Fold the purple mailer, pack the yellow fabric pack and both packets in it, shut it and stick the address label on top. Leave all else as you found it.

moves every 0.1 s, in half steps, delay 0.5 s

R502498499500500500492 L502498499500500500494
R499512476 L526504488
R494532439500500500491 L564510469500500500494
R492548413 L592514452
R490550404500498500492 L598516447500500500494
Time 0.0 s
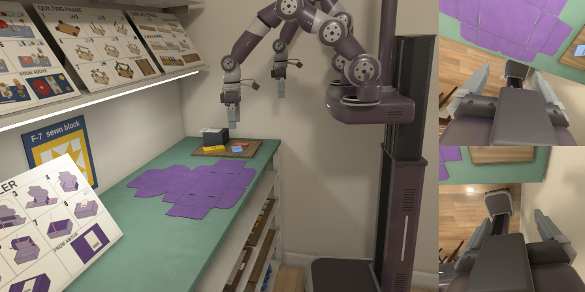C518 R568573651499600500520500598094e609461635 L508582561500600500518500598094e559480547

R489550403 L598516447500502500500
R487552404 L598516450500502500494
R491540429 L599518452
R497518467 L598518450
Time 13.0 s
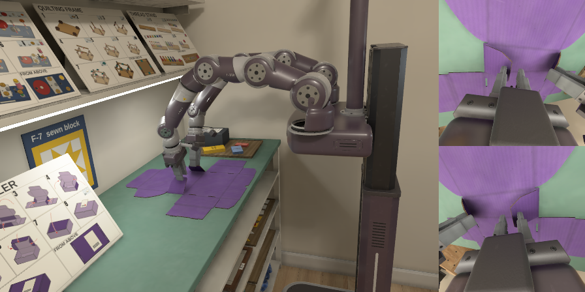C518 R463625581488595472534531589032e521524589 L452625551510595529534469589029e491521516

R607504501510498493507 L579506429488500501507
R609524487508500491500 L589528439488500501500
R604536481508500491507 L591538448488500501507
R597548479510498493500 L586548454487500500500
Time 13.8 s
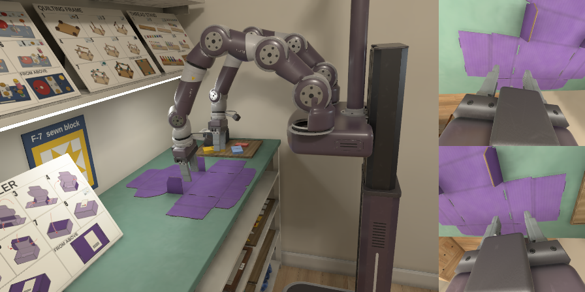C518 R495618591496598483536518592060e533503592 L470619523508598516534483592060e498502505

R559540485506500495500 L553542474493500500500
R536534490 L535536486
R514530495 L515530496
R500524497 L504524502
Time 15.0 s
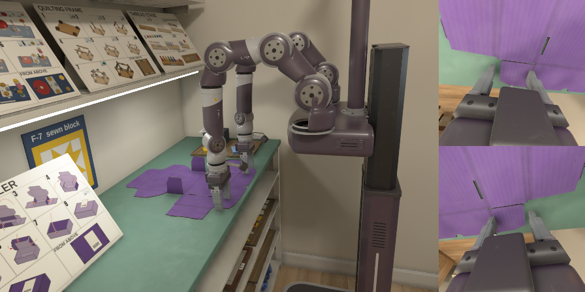C518 R519639584502600493536506593070e531514587 L492640511506600504535494593070e499514506

R492494486 L505494514
R493488488494498502500 L504488509505500496500
R493480488492498503500 L506480511
R492474486492500503500 L508474514508500497500
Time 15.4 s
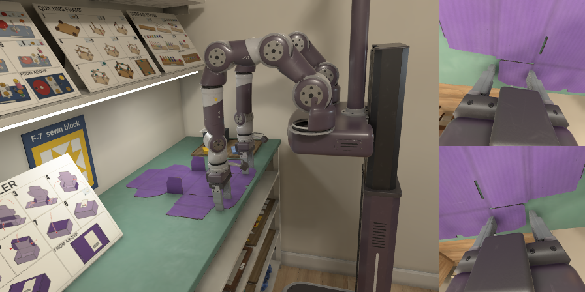C518 R519639583503600494536505593072e530514585 L493640513506600503535495594071e499513508

R491470484492500503506 L511470517509502496507
R489466479490500503500 L511468521
R485462474 L512466526511502494500
R485464471488498504500 L513466530
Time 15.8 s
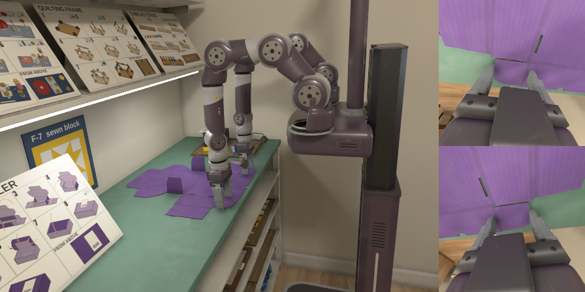C518 R519639582503600493536505593074e530513584 L493639514506600503534495594073e500513509

R484470469487498503490e520492497 L514470532512502493490e513480500
R483476465485498504500 L516478533514502492500e511486501
R480484460484498505487 L516486538514502489486e514496499
R480492457484498505500e508502494 L518496539516502488500e517508499
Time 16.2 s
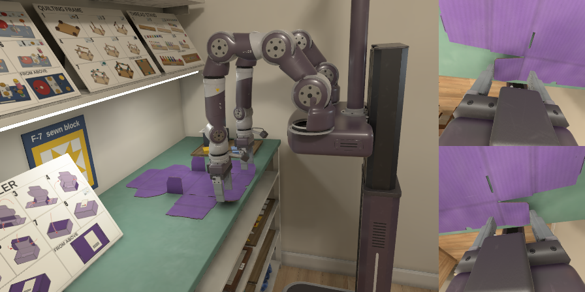C518 R518632580502600492537507593074e532508584 L494632516506600505534494594074e502507509

R497502500499500498504 L490510487497500502500
hold
R493500498
hold
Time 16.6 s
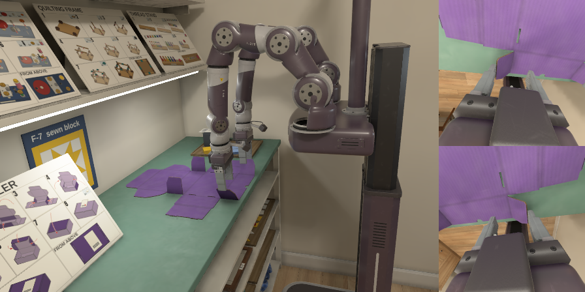C518 R517625576499599489537510592056e536501581 L496623522507599510534489593055e506499510

hold
R515508526500498500510 L499512476499500498516
R520524550 L492530453498500497500
R518542547502498499500 L489546453498502497500
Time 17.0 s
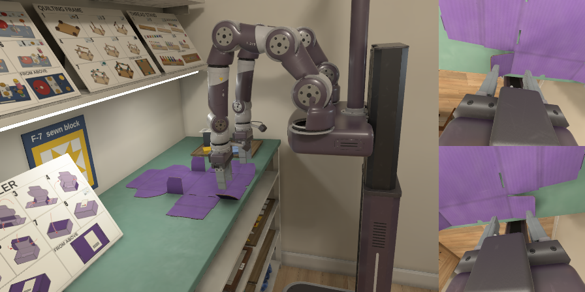C518 R516626576501599490537509592060e536502581 L494625520505600508534491594054e506500510

R510552530504498499500 L491552469496502498500
R508546514 L499546486
R505534504 L500534497
R503524498 L504524502
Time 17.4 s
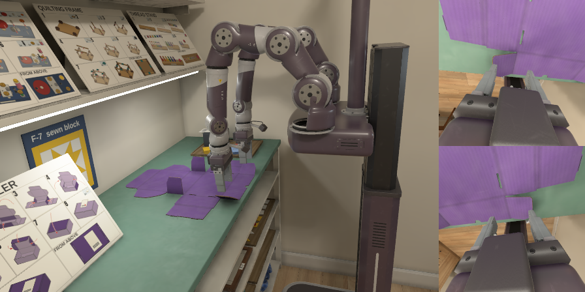C518 R518627581501599489536510593070e536503585 L494628515507599507534491594070e503502507

R502518496 L504518502
R502510499 L503510500
hold
hold
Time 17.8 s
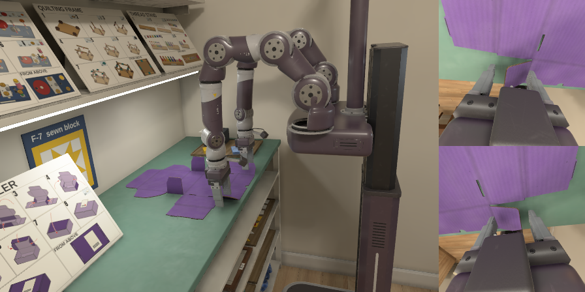C518 R519637585502600491536508593070e534512588 L493637511508599506535492593070e499511505

R496500488 L507500512
R491498479500498500500 L511498524
R493494480497498500500 L510496520
R497492490 L506492511
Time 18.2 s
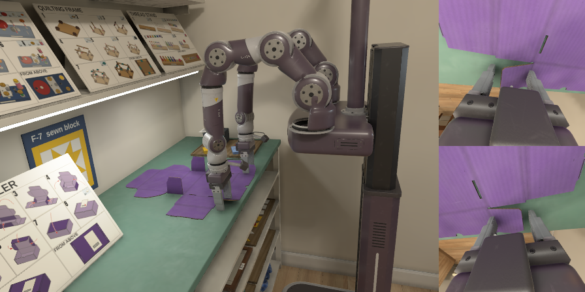C518 R520639585501600491536508593070e533514587 L493640512507600505535492593070e499513506

R500486497 L504486505503500500500
R500484497498500501500 L502484503
L501488502
R502496499 L503496500502500499500
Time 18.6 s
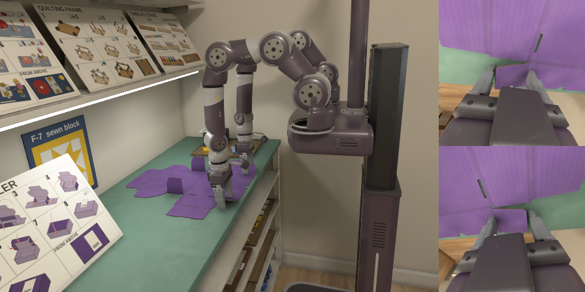C518 R518639582502600491535507593070e532514585 L494639515508600505535493594070e500513509

hold
hold
R499488496 L501488502
R498478491498500501500 L502478506
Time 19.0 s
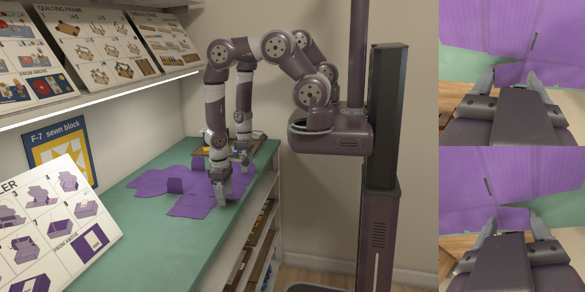C518 R518637581501600490535509593070e533512585 L494637515507600506534492594070e502511508

R495470486497500502500 L504468512503500500500
R496468485496500501500 L507466515504500499500
R497466482496500501500 L511466517506500498500
R494468479494500502493 L510468520505500496493
